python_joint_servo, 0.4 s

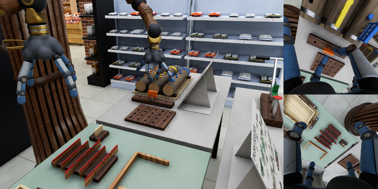R joints 91 60 -102 125 59 -97 -55, 474 -422 339, 0 0 -100, 0 100 0, 195, tips 0 -110 179, 109 0 179, 0 109 179, -109 0 179. L joints 65 59 -118 105 52 -75 -52, 538 272 157, 0 0 -100, 26 97 0, 30, tips 0 25 179, 146 0 158, 0 -25 179, -146 0 157. Torso joints 642. Base. Camera 1100 -882 621, -45 79 -41, 87 48 -2
right.servo_j([1.596, 1.054, -1.787, 2.179, 1.027, -1.700, -0.966])
right.gripper.move(0.195)
right.move_thumb(0.000, -0.110, 0.179)
right.move_index(0.109, 0.000, 0.179)
right.move_middle(0.000, 0.109, 0.179)
right.move_ring(-0.109, 0.000, 0.179)
left.servo_j([1.132, 1.037, -2.061, 1.825, 0.906, -1.303, -0.909])
left.gripper.move(0.030)
left.move_thumb(0.000, 0.025, 0.179)
left.move_index(0.146, 0.000, 0.158)
left.move_middle(0.000, -0.025, 0.179)
left.move_ring(-0.146, 0.000, 0.157)
torso.move(0.642)
base.move(0.000, 0.000, 0.000)

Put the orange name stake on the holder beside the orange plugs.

left.servo_j([1.106, 0.936, -2.018, 1.772, 0.834, -1.346, -0.664])
left.move_middle(0.000, -0.024, 0.178)
